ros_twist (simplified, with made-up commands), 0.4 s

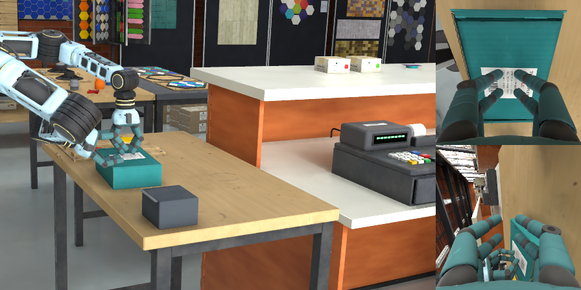R 440 -160 112, 94 -8 -34, -34 3 -94, 21, tips 19 -18 131, 19 19 131, -19 18 131, -19 -18 131. L 522 15 72, 2 -1 -100, 100 -9 2, 17, tips 19 16 131, 19 -16 131, -19 -17 131, -19 17 131. Base. Camera -172 -1875 581, 46 85 -24, 88 -47 4

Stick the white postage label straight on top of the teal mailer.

right_twist: {linear: {x: -0.002, y: 0.001, z: 0.001}, angular: {x: 0.00, y: 0.00, z: 0.00}}
right_gripper: {position: 0.021}
right_thumb: {thumb_x: 0.000, thumb_y: 0.000, thumb_z: 0.000}
right_index: {index_x: 0.000, index_y: 0.000, index_z: 0.000}
right_middle: {middle_x: 0.000, middle_y: 0.000, middle_z: 0.000}
right_ring: {ring_x: 0.000, ring_y: 0.000, ring_z: 0.000}
left_twist: {linear: {x: -0.004, y: 0.001, z: -0.014}, angular: {x: 0.00, y: 0.00, z: 0.00}}
left_gripper: {position: 0.017}
left_thumb: {thumb_x: 0.000, thumb_y: 0.000, thumb_z: 0.000}
left_index: {index_x: 0.000, index_y: 0.000, index_z: 0.000}
left_middle: {middle_x: 0.000, middle_y: 0.000, middle_z: 0.000}
left_ring: {ring_x: 0.000, ring_y: 0.000, ring_z: 0.000}
cmd_vel: {linear: {x: 0.000, y: 0.000}, angular: {z: 0.000}}
